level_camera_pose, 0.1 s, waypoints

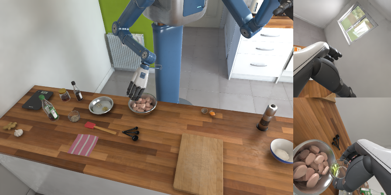R -143 919 1019, -46 89 3, -9 -1 -100, 71, tips 22 20 176, 29 113 178, 6 112 178, -17 106 173, -39 108 155. L 616 365 835, -60 17 -78, -80 -21 57, 136, tips 21 15 175, 30 -148 177, 6 -149 178, -18 -150 173, -40 -147 146. Camera 1064, -5 68 73, 100 7 0
R464730505454589503491499400071t500500500i500500500m500500500r500500500l500500500 L654591459440517422420479557136t500500500i500500500m500500500r500500500l500500500

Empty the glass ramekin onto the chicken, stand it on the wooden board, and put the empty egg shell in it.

R466731504438579500500500400056t500519497i500488499m500493499
